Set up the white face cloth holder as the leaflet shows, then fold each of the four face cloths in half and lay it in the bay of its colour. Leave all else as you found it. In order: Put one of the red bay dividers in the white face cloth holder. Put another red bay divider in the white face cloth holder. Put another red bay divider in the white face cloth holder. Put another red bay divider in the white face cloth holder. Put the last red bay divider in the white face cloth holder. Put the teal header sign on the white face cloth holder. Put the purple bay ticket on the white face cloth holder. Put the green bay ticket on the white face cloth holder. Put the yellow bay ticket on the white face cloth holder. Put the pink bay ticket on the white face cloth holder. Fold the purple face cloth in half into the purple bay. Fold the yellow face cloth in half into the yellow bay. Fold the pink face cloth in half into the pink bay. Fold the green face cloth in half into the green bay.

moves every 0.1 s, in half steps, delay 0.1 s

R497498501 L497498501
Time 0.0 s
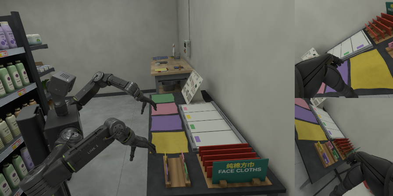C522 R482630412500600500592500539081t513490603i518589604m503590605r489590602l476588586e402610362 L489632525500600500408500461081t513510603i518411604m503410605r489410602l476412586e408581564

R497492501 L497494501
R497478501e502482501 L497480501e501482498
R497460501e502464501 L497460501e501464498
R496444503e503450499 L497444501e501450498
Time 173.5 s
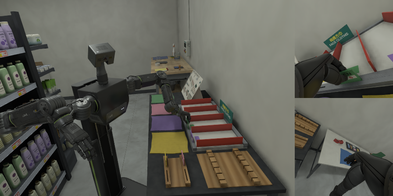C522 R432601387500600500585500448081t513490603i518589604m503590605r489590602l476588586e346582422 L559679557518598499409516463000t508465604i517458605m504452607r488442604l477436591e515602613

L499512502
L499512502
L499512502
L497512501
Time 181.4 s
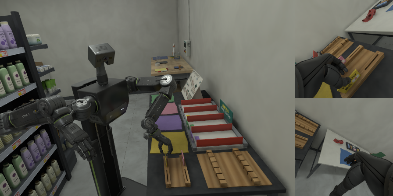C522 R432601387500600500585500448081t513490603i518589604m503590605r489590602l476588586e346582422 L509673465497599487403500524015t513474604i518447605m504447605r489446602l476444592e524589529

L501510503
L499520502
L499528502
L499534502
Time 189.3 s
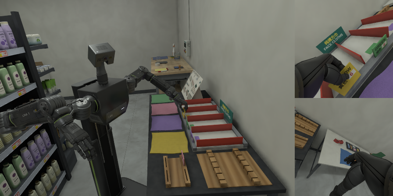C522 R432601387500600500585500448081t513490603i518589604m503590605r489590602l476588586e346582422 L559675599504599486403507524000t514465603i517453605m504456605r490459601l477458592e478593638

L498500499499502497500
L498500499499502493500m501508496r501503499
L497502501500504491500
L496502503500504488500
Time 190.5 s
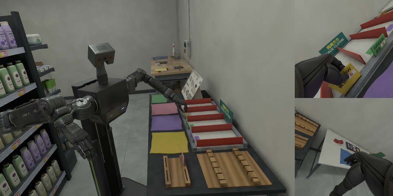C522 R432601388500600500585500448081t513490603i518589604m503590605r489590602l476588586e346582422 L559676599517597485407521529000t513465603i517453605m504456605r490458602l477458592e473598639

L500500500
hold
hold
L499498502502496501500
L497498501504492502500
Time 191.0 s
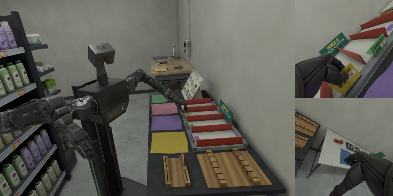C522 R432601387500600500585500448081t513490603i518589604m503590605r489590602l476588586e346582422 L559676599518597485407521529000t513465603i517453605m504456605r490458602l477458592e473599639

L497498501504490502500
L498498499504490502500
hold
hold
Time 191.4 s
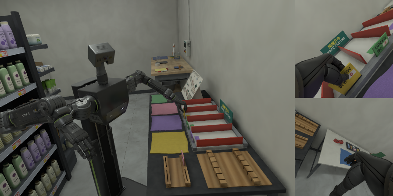C522 R432601387500600500585500448081t513490603i518589604m503590605r489590602l476588586e346582422 L559676600517598488405520525000t513465603i517453605m504456605r490458602l477458592e471602639

hold
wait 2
L500502500
L500506500
L500510500t496477488m500509495r500504498
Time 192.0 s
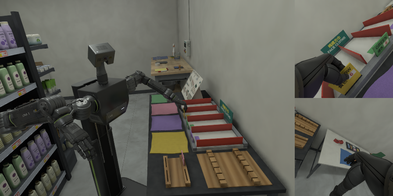C522 R432601387500600500585500448081t513490603i518589604m503590605r489590602l476588586e346582422 L559676600517598488405520524000t513465603i517453605m504456605r490458602l477458592e470603639

L498512499500498500500
L498510499
L498508499m501507496
hold
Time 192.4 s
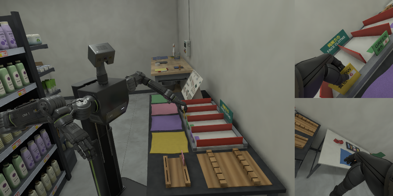C522 R432601387500600500585500448081t513490603i518589604m503590605r489590602l476588586e346582422 L559678599517598489405520523000t513465604i517454605m502456605r490458602l477458592e470604639

hold
hold
hold
L500504500
L500510500
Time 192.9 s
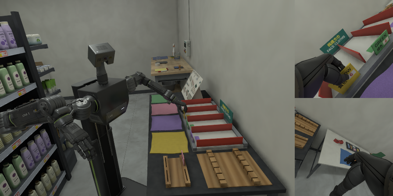C522 R432601387500600500585500448081t513490603i518589604m503590605r489590602l476588586e346582422 L559678599517598489405520523000t512465604i517454605m502456605r490458602l477458592e470605639

L499512502
L499514502
L500512500
L500514500
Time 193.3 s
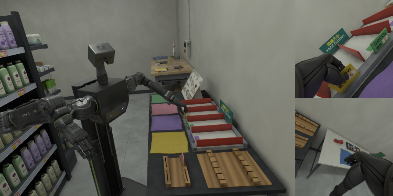C522 R432601387500600500585500448081t513490603i518589604m503590605r489590602l476588586e346582422 L559680599517598489405520523000t512465604i517454605m502456605r490458602l477458592e471606639

L500512500
L497512501
L497508501503500499500
hold
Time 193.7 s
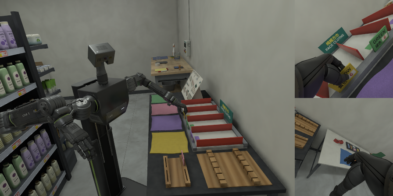C522 R432601387500600500585500448081t513490603i518589604m503590605r489590602l476588586e346582422 L559682599518598489405520523000t512465604i517454605m502456605r490458602l477458592e471607638

hold
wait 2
Lt497488495i500510496m501504498r500502499
L500504500t500501500i500501500m500501500r500501500
Li500499500m500499500r500499500l500499500
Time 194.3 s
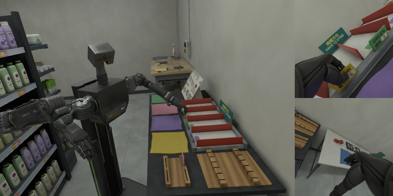C522 R432601387500600500585500448081t513490603i518589604m503590605r489590602l476588586e346582422 L559682599518598490405520523000t513465604i517453605m502456605r489458602l477458592e471608638

Lt500501500i500498500m500498500r500498500l500498500
Lt500501500i500498500m500497500r500497500l500497500
Lt500502500i500497500m500497500r500497500l500496500
Lt500507500i500494500m500493500r501494499l500492500
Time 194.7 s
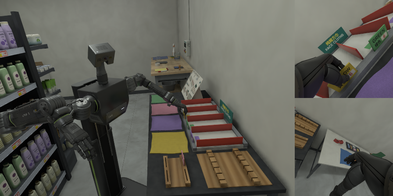C522 R432601387500600500585500448081t513490603i518589604m503590605r489590602l476588586e346582422 L559683599518598490405520523003t513468604i517451606m502454605r489456602l477456592e471608638

Lt500506500i500495500m501494500r500493499l500490500
Li500498500r500492500
hold
hold
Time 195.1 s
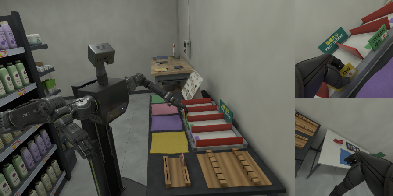C522 R432601387500600500585500448081t513490603i518589604m503590605r489590602l476588586e346582422 L559683599518598490405520523015t513474604i517446606m503447605r490449601l477446592e471608638

hold
hold
L499476502
L496452498
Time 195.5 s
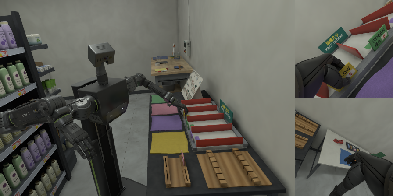C522 R432601387500600500585500448081t513490603i518589604m503590605r489590602l476588586e346582422 L559683599518598490405520523015t513474604i517447606m503447605r490446602l477445592e471608638

L487428486e475470509
L473418469e463476509
L460430439499500502500e462500507
L452452414
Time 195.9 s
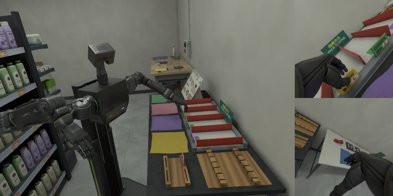C522 R432601388500600500585500448081t513490603i518589604m503590605r489590602l476588586e346582422 L557674598518598490405520523015t513474604i517447606m503447605r489446602l477445592e468604640

L455472395498500504500
L465486385497502505500
L473494380499502506500
L477496376499502506500e593488480
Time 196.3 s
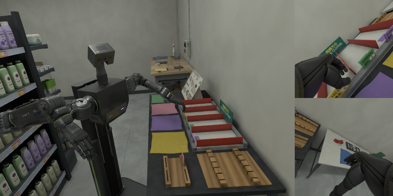C522 R432601387500600500585500448081t513490603i518589604m503590605r489590602l476588586e346582422 L550668583516598489404518523015t513474604i517447606m503447605r490446602l477445592e466608639

L479496372499500506500e623464467
L479498368498500508500e645448452
L481498364498500508500e655452435
L481500357498502508500
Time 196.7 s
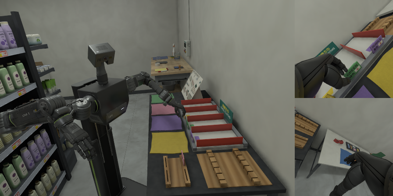C522 R432601387500600500585500448081t513490603i518589604m503590605r489590602l476588586e346582422 L547667563513599489404515523015t513474604i517447606m503447605r490446602l477445592e483604635

L482500355498502508500
L483498353
L484498354499500506500
L484498354499500506500
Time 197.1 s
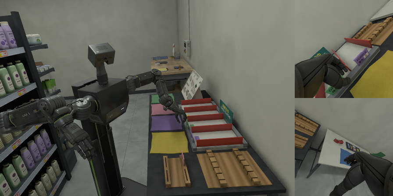C522 R432601387500600500585500448081t513490603i518589604m503590605r489590602l476588586e346582422 L545667539508599488403511523015t513474604i517447606m503447605r490446602l477445592e508599620

L486498355498500508500
L483498356498502508500e579492352
L482496358496502507500e564488350
L483496361497502505500e550490352
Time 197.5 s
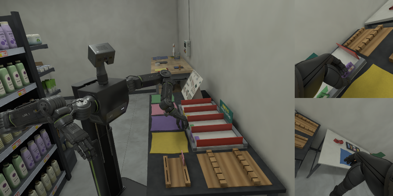C522 R432601387500600500585500448081t513490603i518589604m503590605r489590602l476588586e345582422 L543667516504599488403507523015t513474604i517447606m503447605r490446602l477445592e525597598

L482496362497500505500e535496357
L482496367499500506500e523502362
L479498372499502506500e512506370
L479500377499502506500e504506377
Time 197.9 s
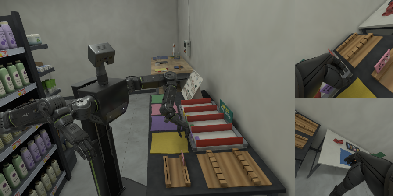C522 R432601387500600500585500448081t513490603i518589604m503590605r489590602l476588586e345582422 L540667494501599487403504523015t513474604i517447606m503447605r490446602l477445592e532596574

L476508382497502505500
L474516390497500505500
L474530410
L476536432
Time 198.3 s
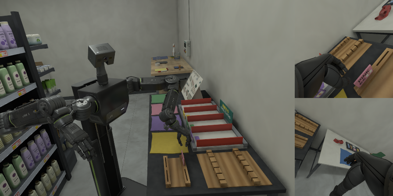C522 R432601387500600500585500448081t513490603i518589604m503590605r489590602l476588586e345582422 L537668474497599487403500524015t513474604i517447606m503447605r490446602l477445592e532598555

L483530461
hold
hold
hold
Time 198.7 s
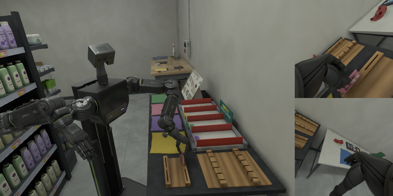C522 R432601387500600500585500448081t513490603i518589604m503590605r489590602l476588586e345582422 L534673465496599487403500524015t513474604i517447606m503447605r490446602l477445592e530603546

L501500503
hold
L501502503
L501508503
L501516503e498502492
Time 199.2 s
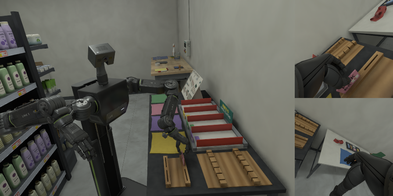C522 R432601387500600500585500448081t513490603i518589604m503590605r489590602l476588586e345582422 L534673464496599486403500524015t513474604i517447606m503447605r490446602l477445592e530603545

L501526503e497512494
L501532503e496514491
L498536504
L498532504
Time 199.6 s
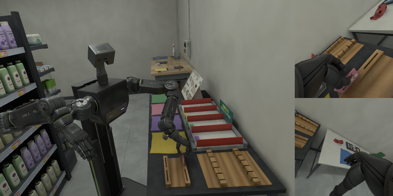C522 R432601387500600500585500448081t513490603i518589604m503590605r489590602l476588586e345582422 L534677465496599486403500524015t513474604i517447606m503447605r490446602l477445592e530604545

L498528504
L501520503
L501510503
hold
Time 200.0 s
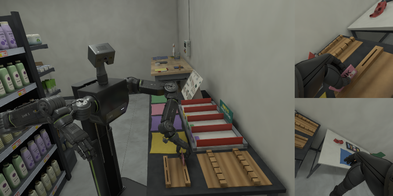C522 R432601387500600500585500448081t513490603i518589604m503590605r489590602l476588586e345582422 L534682465496599486403500524015t513474604i517447606m503447605r490446602l477445592e529607544

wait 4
L500498504
hold
L500498504
hold
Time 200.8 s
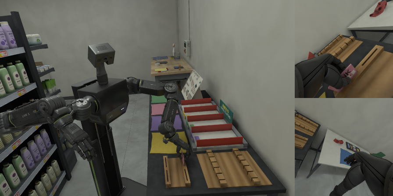C522 R432601387500600500585500448081t513490603i518589604m503590605r489590602l476588586e345582422 L534682465496599486403500524015t513474604i517447606m503447605r490446602l477445592e529608544

hold
Lt500497501i500506500m501505500r500505500l500506500
hold
Lt500496500i500506500m500505500r500505500l500506500
Lt500494500i500507500m500505500r500505500l500506500
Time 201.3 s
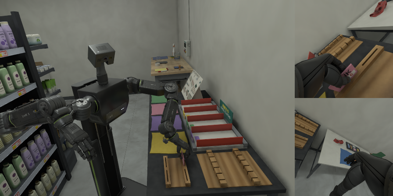C522 R432601387500600500585500448081t513490603i518589604m503590605r489590602l476588586e345582422 L534682465496599486403500524008t513472605i517452606m504451605r489450602l476450592e529607544

Lt500494500i500506500m500505500r500505500l500506500
Lm500505500r500505500
Lt501489495i500508496m500502498r500507500l501505499
Lt502478489i499514493m500504497
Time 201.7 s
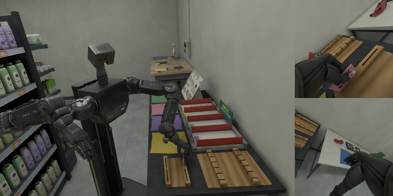C522 R432601387500600500585500448081t513490603i518589604m503590605r489590602l476588586e345582422 L534682465496599486403500524001t513469606i518454606m503456606r489456602l476456592e529607544

Lt504469482i498519490m501506495
Lt503471484l500501500
Li497521491r501505497
Li497521490r501506497
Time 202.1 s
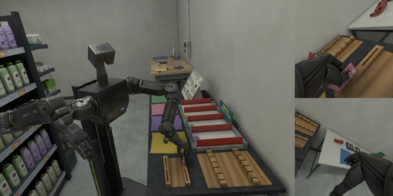C522 R432601387500600500585500448081t513490603i518589604m503590605r489590602l476588586e345582422 L534682465497599486403500524000t514466604i518454606m504457604r489459603l477459591e529608544

hold
hold
L498478504
L500456504
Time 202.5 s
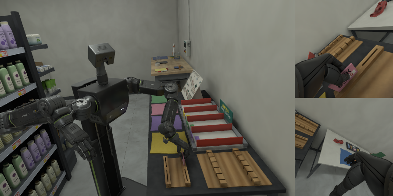C522 R432601387500600500585500448081t513490603i518589604m503590605r489590602l476588586e345582422 L534682465497599486403500524000t514467604i519455606m505457604r489461602l477459592e529607544

L500432512m499505498r502505498
L503420524e511450529
L503430552e514454553
L504448580e515460577
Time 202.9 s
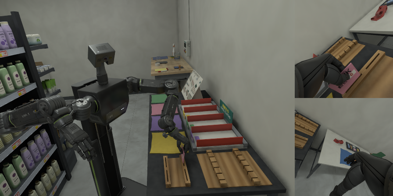C522 R432601387500600500585500448081t513490603i518589604m503590605r489590602l476588586e345582423 L534672467497599486403500524000t514466604i519455606m503457604r489461602l477459592e530603547

L505468599e512474594
L504480609e509478601
L504488614
L503490616
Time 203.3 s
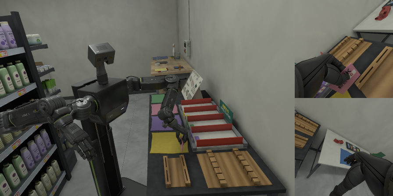C522 R432601387500600500585500448081t513490603i518589604m503590605r489590602l476588586e345581423 L535667482497599486403500524000t514466604i519455606m503457604r489461602l477459592e532597561

L502492617t501472484i497521489m501504498
L501494619
L501496622e469492622
L501496622
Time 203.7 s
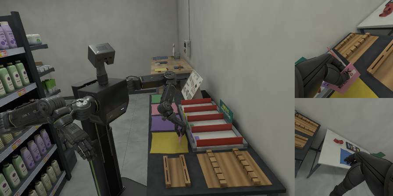C522 R432601387500600500585500448081t513490603i518589604m503590605r489590602l476588586e345582422 L536666500497599486403500524000t514466604i518455606m504457604r489461602l477459592e531596580

L501496622
L500496621
L500498621t500473485i497522489r502506497
L500498621
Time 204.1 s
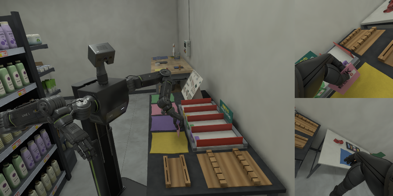C522 R432601387500600500585500448081t513490603i518589604m503590605r489590602l476588586e345581423 L536665520497599486403500524000t514466604i518455606m504457604r489461602l477459592e523596600

L501500619
L501498619501500498500
L502498620
L502498620
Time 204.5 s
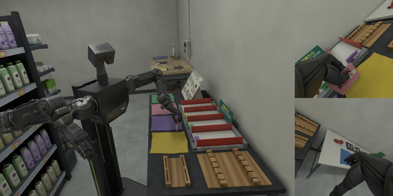C522 R432601387500600500585500448081t513490603i518589604m503590605r489590602l476588586e345581422 L536665539497599486403500524000t514466604i518455606m504457604r490461602l477459592e508598620

L504500621499500497500
L506500622
L507500625500500496500m500503499r501506496
L508498626
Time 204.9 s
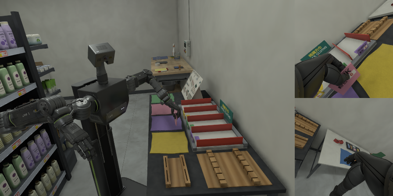C522 R432601387500600500585500448081t513490603i518589604m503590605r489590602l476588586e346581422 L537665558498599486403501524000t514466604i518455606m504457604r490461602l477459592e487600634

L511498625e392484530
L513500626500500496500
L516500625
L516500625
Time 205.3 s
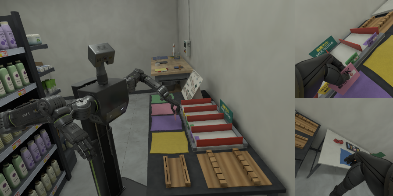C522 R432601387500600500585500448081t513490603i518589604m503590605r489590602l476588586e346582422 L539665578499599486403503525000t514466604i518455606m504457605r490461602l477459592e468598640

L517500623502498496500e457450504
L518500622e476450498
L521500619e485452499
L522498617500500496500e490466497
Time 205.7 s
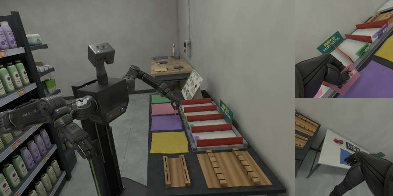C522 R432601387500600500585500448081t513490603i518589604m503590605r489590602l476588586e346581422 L541665597500599486403504524000t514466604i518455606m504457605r490461602l477459592e461590641

L524498614
L525498612
L524500605500500496500
L526500599
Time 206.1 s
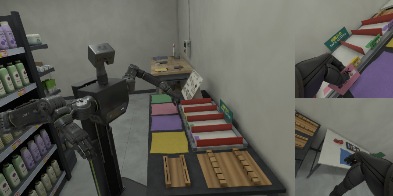C522 R432601387500600500585500448081t513490603i518589604m503590605r489590602l476588586e346582422 L545665615502599486403505524000t514466604i518455606m504457605r490461602l477459592e459588640

L527504592
L533510589502500496500t499473486i497523488
L544526581
L555542574
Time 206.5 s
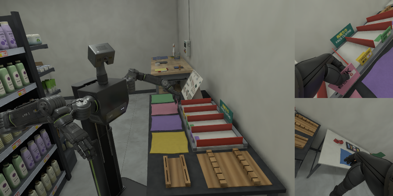C522 R432601388500600500585500448081t513490603i518589604m503590605r489590602l476588586e346582422 L550666631504599486403507524000t514466604i518455606m504457605r490461602l477459592e458597641

L558548560
L550544546
L535528528
hold
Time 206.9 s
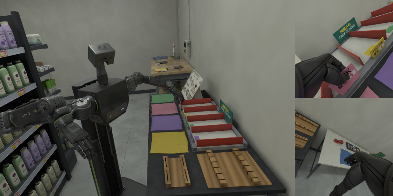C522 R432601388500600500585500448081t513490603i518589604m503590605r489590602l476588586e346582422 L559674640504599485403507525000t514467604i518455606m504457605r490461602l477459592e467605640

hold
hold
L498500499
hold
